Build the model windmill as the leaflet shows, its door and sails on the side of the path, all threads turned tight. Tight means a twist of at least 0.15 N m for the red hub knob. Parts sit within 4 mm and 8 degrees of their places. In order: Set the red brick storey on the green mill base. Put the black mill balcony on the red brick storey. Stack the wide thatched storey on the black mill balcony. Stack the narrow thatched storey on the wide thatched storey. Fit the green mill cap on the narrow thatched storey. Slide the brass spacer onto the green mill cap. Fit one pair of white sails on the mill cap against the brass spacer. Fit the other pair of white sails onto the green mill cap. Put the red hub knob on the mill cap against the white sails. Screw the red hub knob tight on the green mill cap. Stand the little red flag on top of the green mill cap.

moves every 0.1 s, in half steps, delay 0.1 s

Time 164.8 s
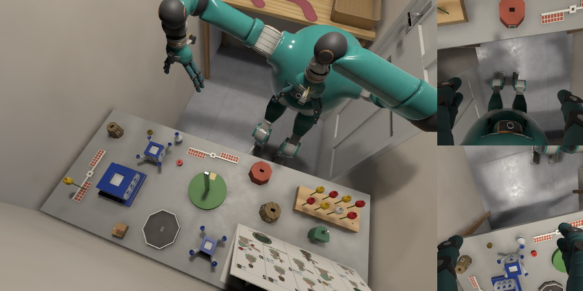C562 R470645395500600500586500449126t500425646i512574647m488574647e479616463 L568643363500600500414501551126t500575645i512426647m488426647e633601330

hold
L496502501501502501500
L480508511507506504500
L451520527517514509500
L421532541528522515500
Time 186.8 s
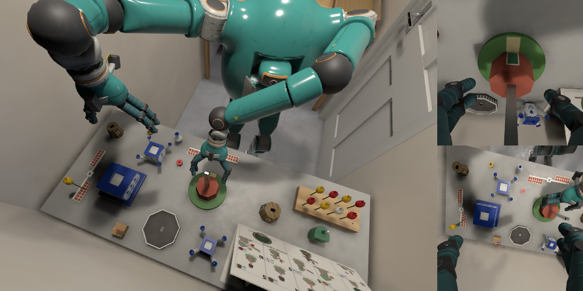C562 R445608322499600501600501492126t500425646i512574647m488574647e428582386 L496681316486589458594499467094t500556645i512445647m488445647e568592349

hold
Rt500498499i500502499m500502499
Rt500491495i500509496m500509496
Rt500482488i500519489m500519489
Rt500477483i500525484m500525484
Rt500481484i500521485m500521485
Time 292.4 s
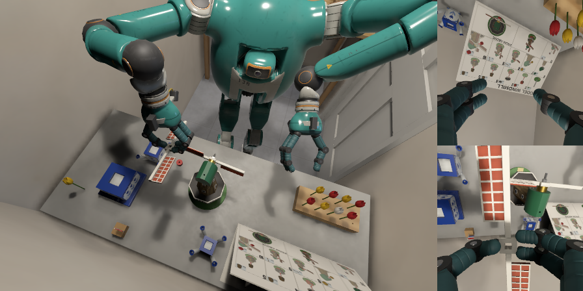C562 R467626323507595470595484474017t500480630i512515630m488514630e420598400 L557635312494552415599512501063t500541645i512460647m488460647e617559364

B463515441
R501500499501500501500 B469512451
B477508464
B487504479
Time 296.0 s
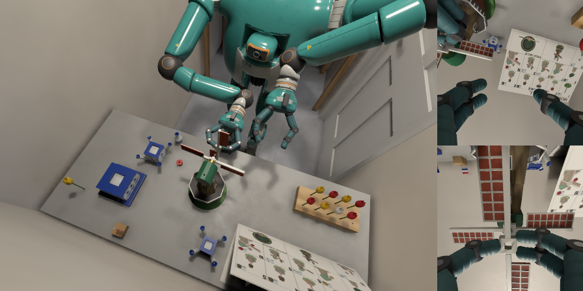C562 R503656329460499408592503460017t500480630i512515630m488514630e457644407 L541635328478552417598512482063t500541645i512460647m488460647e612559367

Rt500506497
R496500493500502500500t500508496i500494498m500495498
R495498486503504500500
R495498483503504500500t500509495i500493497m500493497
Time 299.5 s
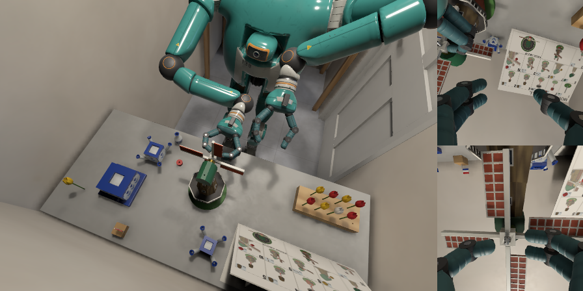C562 R503656327457501410590504457035t500473629i512526631m488526631e459643406 L542635328478552417598512482063t500541645i512460647m488460647e612559367

R513502529
R504498510
hold
hold
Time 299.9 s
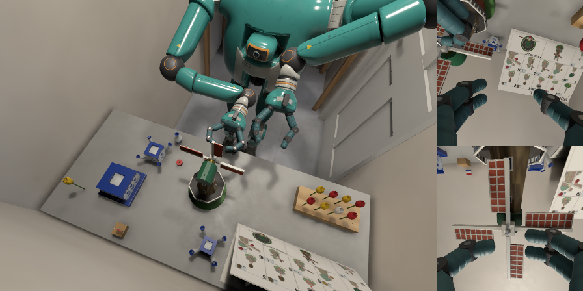C562 R504656330457501410590504457035t500473629i512526631m488526631e459645406 L542635327478552417598512482063t500541645i512460647m488460647e612559367

hold
Rt500495506i500506506m500506506
Rt500482514i500520514m500520514
Rt500464517i500537516m500537516
Rt500463511i500541510m500541510
Rt500469503
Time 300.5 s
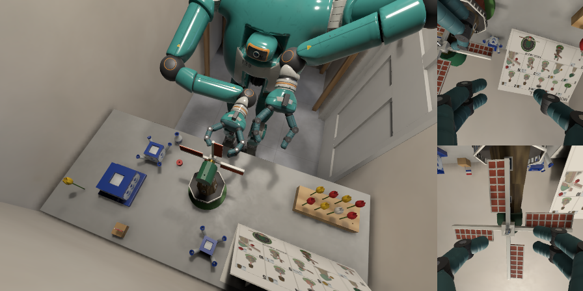C562 R504656330457500410590504457087t500448646i512553647m488553647e459645406 L542635328478552417598512482063t500541645i512460647m488460647e612559367

Rt500483498i500514499m500514499
hold
hold
R481506515500500497500t500504500i500496500m500496500 L517486492511498498500
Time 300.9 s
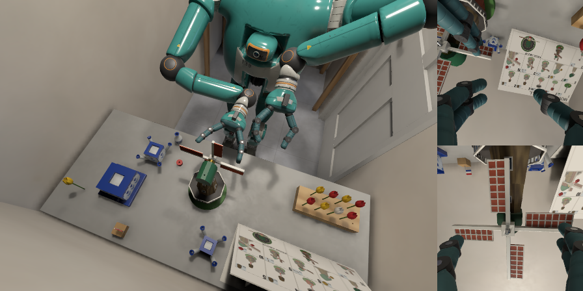C562 R504656330457500410590504457126t500425645i512574647m488574647e459645406 L542635328478552417598512482063t500541645i512460647m488460647e612559367

R459510530503500494500t500513500i500488500m500488500 L536470489524498494500
R442510543509500486500 L551460493533498491500
R429510553515502478500t500510499i500490499m500490499e426492553 L558458504539498491500
R413504559520504468500t500507499i500490499m500490499e414482566 L556462511537498493500
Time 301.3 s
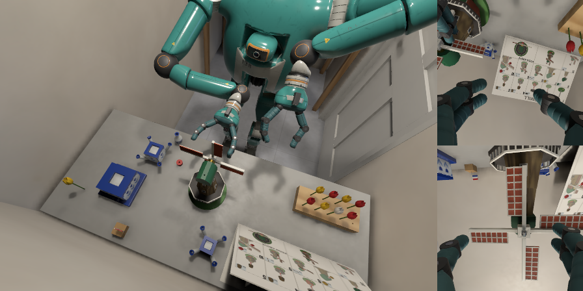C562 R494658337457508410590499457108t500437646i512562647m488562647e447644415 L550629326482567428598511485063t500541645i512460647m488460647e628553375

R403498560524506461500t500505500i500489500m500489500e408472580 L550472513534498493500
R402494556528508457500t500505500i500488500m500488500e413462586 L545486516527498494500
R406488546531510454500t500506500i500488500m500488500e425450584 L536494515517498495500
R415486535531514454500t500507500i500488500m500488500e439444570 L522498509e521510502
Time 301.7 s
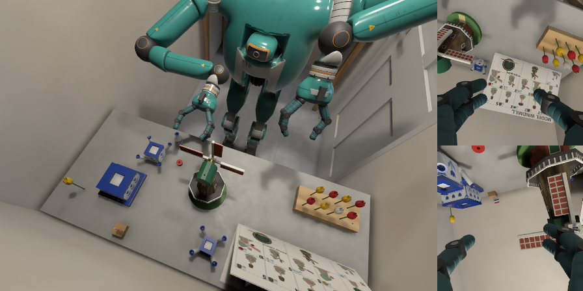C562 R471658351461542418584480450086t500445645i512548647m488548647e428636433 L561624330486583446599510489063t500541645i512460647m488460647e638553380

R424486527533516456500t500508500i500488500m500488500 L507500502
R436488516534518457500t500509500i500488500m500488500 L501502499501500499500
R443486506534520457500t500509500i500488500m500488500
R453490497534522460500t500509500i500495500m500495500
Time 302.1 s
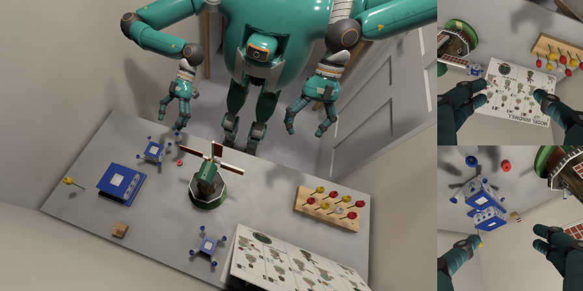C562 R458655355468568434570470435066t500453645i512536647m488536647e421625443 L562624331486584447599509489063t500541645i512460647m488460647e640554379

R464496490537524463500t500509500i500495500m500495500
R475504482538524465500t500512500i500497500m500497500
R487510474537526466500t500502500
R500522465538528467500t500512498i500488498m500488498
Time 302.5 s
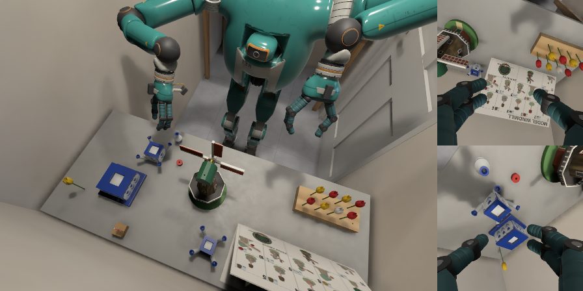C562 R450656352483592464544475414047t500465645i512530647m488530647e424623435 L562624331487584447599509489063t500541645i512460647m488460647e639554379

R511536459539528472500t500505500i500499500m500499500
R526558451538526476500t500513498i500492498m500492498
R537576449535526481500t500500501i500505501m500505501
R538584456524518488500
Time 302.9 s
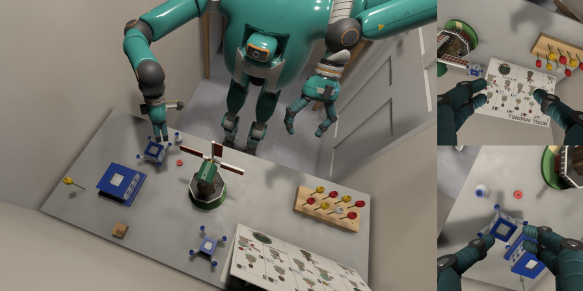C562 R455666344496600491525492404033t500474644i512524646m488524646e437626416 L562624331487584447599509489063t500541645i512460647m488460647e639554379

R532582467512510495500i500505501m500505501
R523576481504504499500
R516570488
R509558492
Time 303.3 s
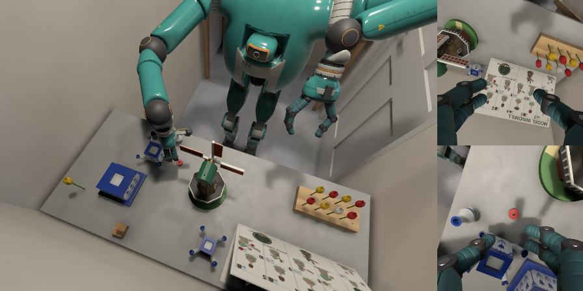C562 R462685338500600501518501402041t500471646i512528647m488528647e446632410 L562624331487584447599509489063t500541645i512460647m488460647e639554379

R504546496
R501526499
hold
hold
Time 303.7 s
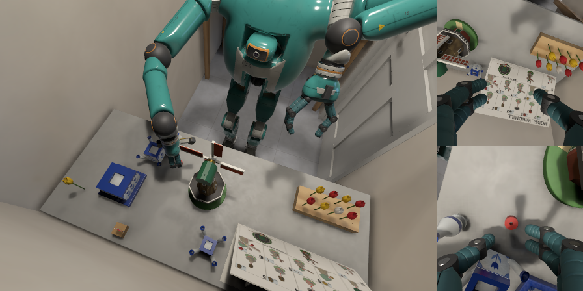C562 R463691337500600500518500402041t500471646i512528647m488528647e448635410 L562624331487584447599509489063t500541645i512460647m488460647e639554379

R501522501
R501542501
R501550501
R501544499
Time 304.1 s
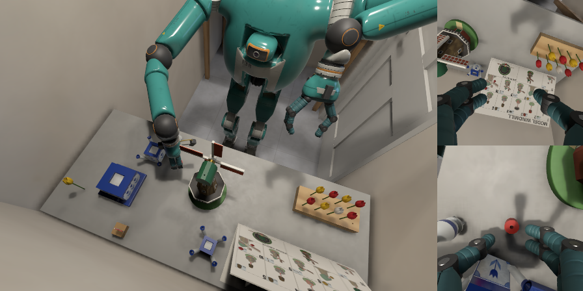C562 R463697338500600501518501402041t500471646i512528647m488528647e449638410 L562624331487584447599509489063t500541645i512460647m488460647e639555379

R503540500 L500500500
R503530500
R500514500
hold
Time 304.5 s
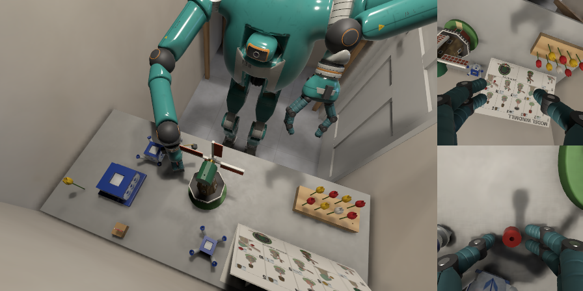C562 R463704337500600500518500402040t500471645i512528646m488528646e450641410 L562624331487584447599509489063t500541645i512460647m488460647e639554379

hold
Ri500501500
Rt500504500i500497500m500497500
R499500501t500505500i500496500m500496500
R499496501
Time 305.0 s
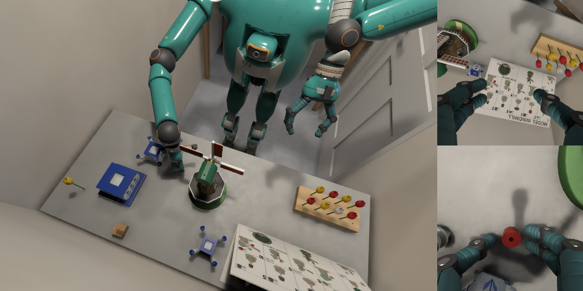C562 R463704338500600500518500402035t500474645i512525646m488526646e450641410 L562625331487584447599509489063t500541645i512460647m488460647e639555379

Rt500505500i500496500m500496500
R499494499t500505500i500496500m500496500
R500496500t500505500i500496500m500496500
Rt500505500i500496500m500496500
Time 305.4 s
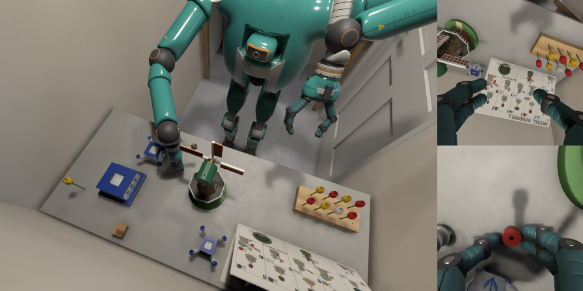C562 R463703338500600500518500402025t500479645i512521646m488521646e450641410 L562624331487584447599509489063t500541645i512460647m488460647e639554379

Rt500505500i500496500m500496500
Rt500505500i500496500m500496500
Rt500505500i500496500m500496500
Rt500499500i500501500m500496500
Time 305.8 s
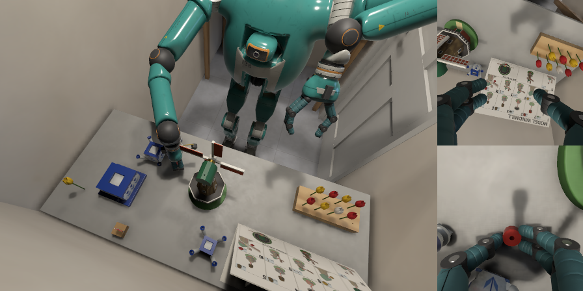C562 R463703338500600500518500402019t500483646i512519647m488518646e450641411 L562624331487584447599509489063t500541645i512460647m488460647e639554379

Rt500501499i500499500m500501500
R500500500t500506498i500495499m500497499
R500496500t500512496i500491498m500494498e496490501
R500488500t500515494i500489496m500491496
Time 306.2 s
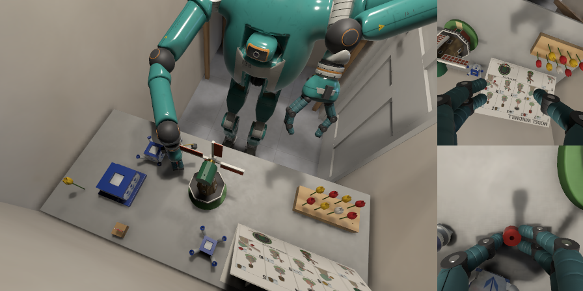C562 R463702338500600500518500402017t500484645i512519647m488517646e449640411 L562624331487584447599509489063t500541645i512460647m488460647e639554379

R500474500t500513495m500491497
R500462500499500501500i500488496m500491497
R494444500491496503500
R485430498484492507500
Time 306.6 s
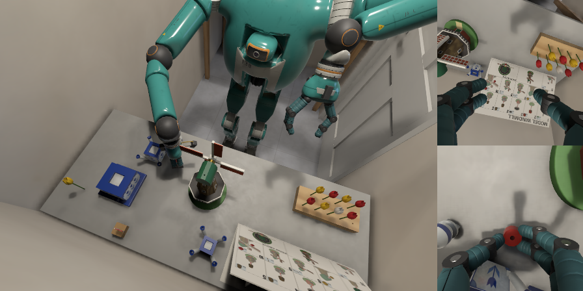C562 R462692337498600496520496402016t500485645i512519647m488516646e446636411 L562624331487584447599509489063t500541645i512460647m488460647e639554379

R475420491471488513500
R469420485461482520500
R468442489457480524500
R470468495455480525500
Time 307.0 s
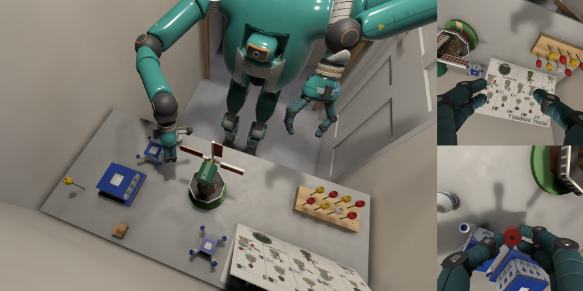C562 R455678334485593466535473411016t500485645i512519647m488516646e436632420 L562624331486584447599509489063t500541645i512460647m488460647e639554379

R479488503455480528500
R488498511456480532500
R506508519456482532500
R522510523456484532500
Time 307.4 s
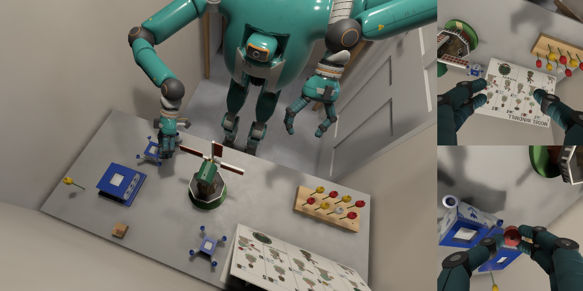C562 R455677336473571435556457429016t500485645i512519647m488516646e428636434 L562624331487584447599509489063t500541645i512460647m488460647e639554379

R542508524458486537500
R560502523459488538500
R584490520459488538500
R599474515459490538500
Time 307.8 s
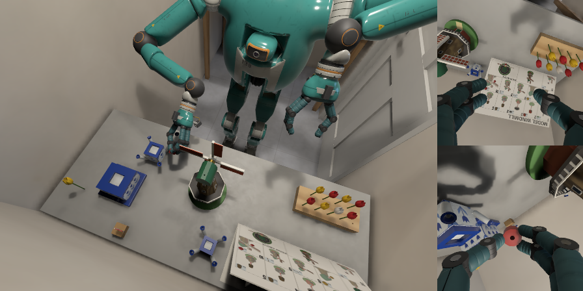C562 R467676340466543417572455447016t500485645i512519647m488516646e431648438 L562624331487584447599509489063t500541645i512460647m488460647e639554379

R606460505463494534500e558548454
R606452497469496529500e566534439
R597450489474498525500e566522439
R584454485478500520500e564514443
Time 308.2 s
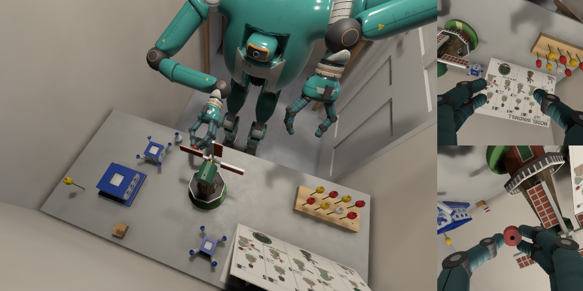C562 R492665340462511408584462461016t500485645i512519647m488516646e444656427 L562624331487584447599509489063t500541645i512460647m488460647e639554379

R570456481482500516500e556504448
R557462479488498514500
R540470476494498508500
R525476474496500504500
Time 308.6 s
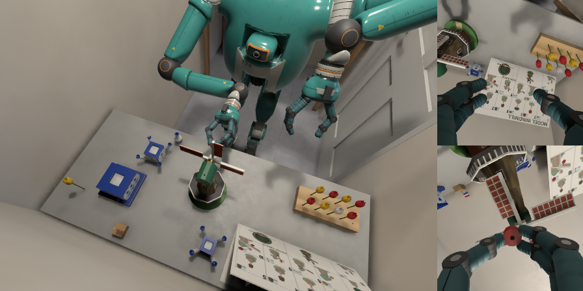C562 R502657336462501407587466464016t500485645i512519647m488516646e455656417 L562624331487584447599509489063t500541645i512460647m488460647e639554379

R512486483
hold
R500500500
hold
R499502499
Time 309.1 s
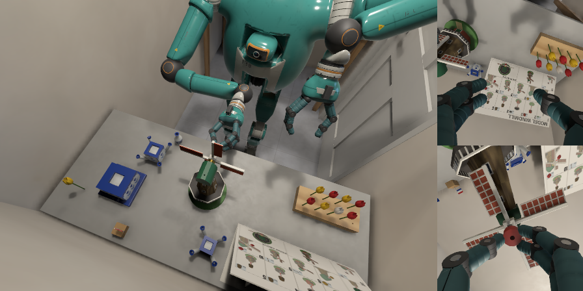C562 R504655334462500407587467464016t500485645i512519647m488516646e457656415 L562624331487584447599509489063t500541645i512460647m488460647e639554379

R495500494501496499500
R490500490501494499500
R486498488501492499500
R488500487503492500500
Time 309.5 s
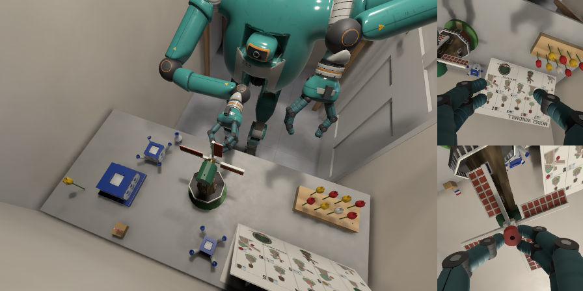C562 R502655331467501406589466468016t500485645i512519647m488516646e454654416 L562624331487584447599509489063t500541645i512460647m488460647e639554379

R489498485
R493500484
R493500484
R495500486
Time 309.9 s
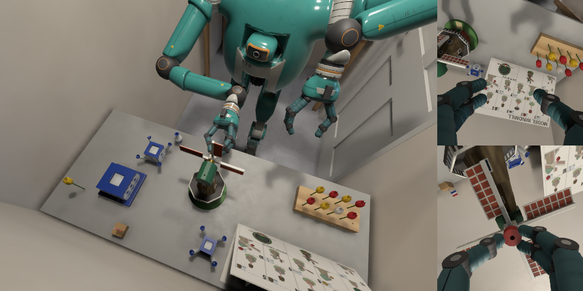C562 R500655328468502405589467469016t500485645i512519647m488516646e452653416 L562624331487584447599509489063t500541645i512460647m488460647e639554379

R496500490i500487495
hold
hold
hold
R499502496495500486500e500504503
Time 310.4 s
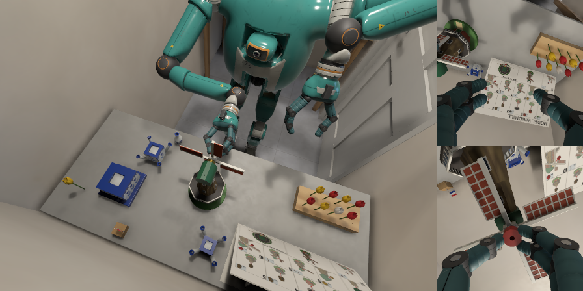C562 R500655328468502405589467469016t500485645i512518646m488516646e452653416 L562624331487584447599509489063t500541645i512460647m488460647e639554379

R499502496488500467500
R499504496481500447500
R499504496474500431500e512540524
R499504496473498424500
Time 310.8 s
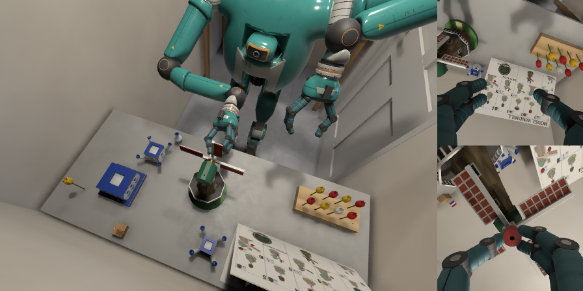C562 R500655328469501405571433476016t500485645i512518646m488516646e454659420 L562624331487584447599509489063t500541645i512460647m488460647e639554379

R499504496472498420500
R500504494470500418500e527548529
R500504494471500415500
R500504494469500414500e536546530
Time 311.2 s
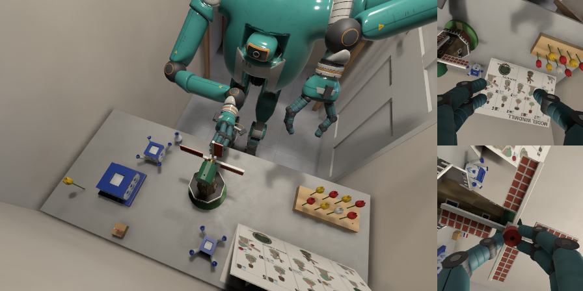C562 R501656327469499405519402495016t500485645i512518646m488516646e460669427 L562624331487584447599509489063t500541645i512460647m488460647e639554379

R500504494468500413500
R502502493468498410500e544542530
R502502493468498410500
R500500494468500410500e551536526
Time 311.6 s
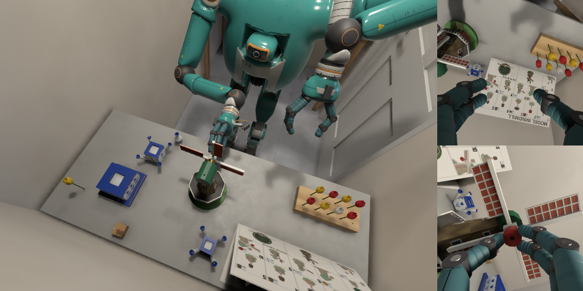C562 R501656327469498405462409515016t500485645i512518646m488516646e469679433 L562624331487584447599509489063t500541645i512460647m488460647e639554379

R500500494468500410500
R500500494469500411500e554528523
R502500496469500414500
R502498496469500417500e555520518
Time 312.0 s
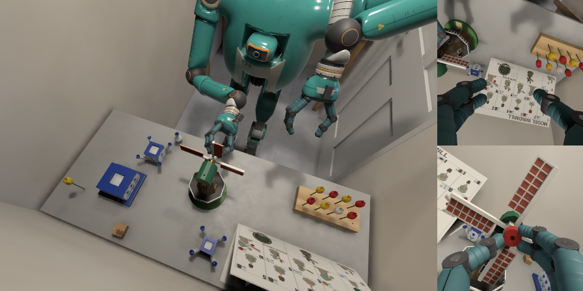C562 R501656327467497406415457531016t500485645i512518646m488516646e481685439 L562624331487584447599509489063t500541645i512460647m488460647e639554379

R500498494472498423500
R500500494482498451500
R499500496
hold
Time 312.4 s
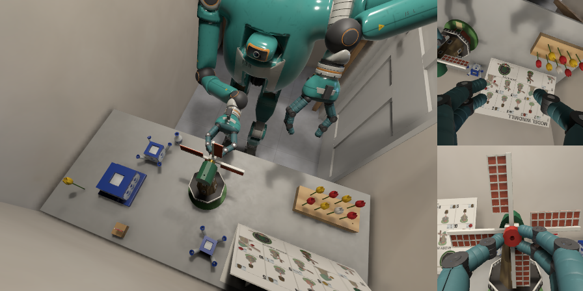C562 R502656327466496406406502534016t500485645i512518646m488516646e488688441 L562624331487584447599509489063t500541645i512460647m488460647e639554379

hold
R499498499506500503500t500507498i500493498m500496499
R498498504511500512500t500499500i500499500m500499500
R500498506515500527500t500499500i500501500m500502500
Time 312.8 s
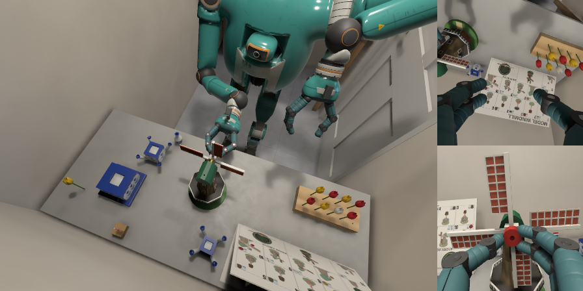C562 R502656327466498406406497534017t500483646i512519646m488516646e488687441 L562624331487584447599509489063t500541645i512460647m488460647e639554379

R500500506518500546500t500498500i500503500m500503500e464488487
R501500504526500575500t500497500i500504500m500504500
R500500503533500597500t500493499i500505500m500506500e437472471
R499502501539502606500i500503500m500506500
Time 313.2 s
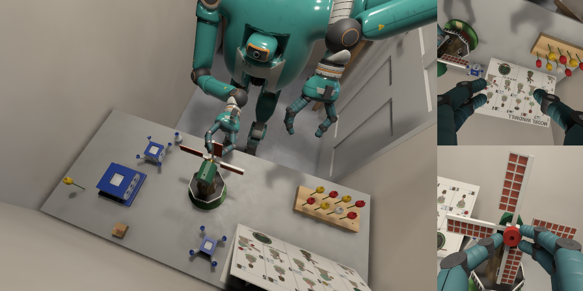C562 R502656328467499406422444528025t500479646i512523647m488520646e477683437 L562624331487584447599509489063t500541645i512460647m488460647e639554379

R497502500539502609500t500496500i500501500m500504501e438458462
R499500499539502609500
R497500500539502609500e448450461
R499500501540502608500
